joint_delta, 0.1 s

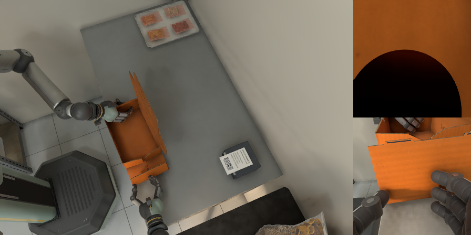R joints 35 51 -56 66 -61 49 92, 487 -229 801, 5 94 -33, 100 -5 1, 53, tips 0 -39 145, 23 32 146, 0 32 147, -23 32 146. L joints 24 33 -74 110 43 -72 -53, 529 111 793, 69 6 -72, -6 100 2, 3, tips 0 21 144, 23 -1 144, 0 0 145, -23 0 144. Torso joints 748. Base. Camera 546 -430 1929, 14 35 -93, 92 -39 0

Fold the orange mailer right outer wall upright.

R521487480482490502490485t500511499i500500501m500500501r500500501 L452501556497431538513497t500469485i500512494m500513493r500512494 T499 B500500500
